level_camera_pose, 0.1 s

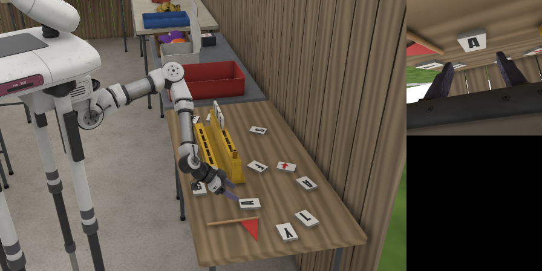R 100 1047 1347, 75 66 8, -10 0 99, 70. Base. Camera 1120, -1 51 86, 100 2 0
R525762587575566508490500599070 B500500500

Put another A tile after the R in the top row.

R525763586575566507491500600070
